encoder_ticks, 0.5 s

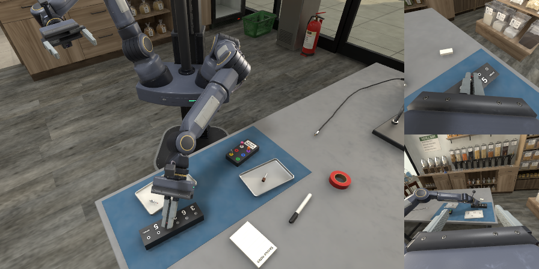R joints 7 -7 -18 107 63 66 77, 443 -246 378, 64 74 -22, 75 -66 -3, 110. L joints 3 75 28 47 92 -27 48, 826 92 52, 78 -9 -62, -10 -99 1, 5. Torso joints 419. Camera 1159 259 701, -73 -12 -68, -12 99 -4
2130,1969,1848,3268,2760,2801,2923,110,2079,2896,2365,2579,3098,1740,2597,5,419

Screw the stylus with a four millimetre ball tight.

2130,1968,1848,3269,2759,2800,2924,110,2214,2994,2737,2460,3380,1645,1779,3,419
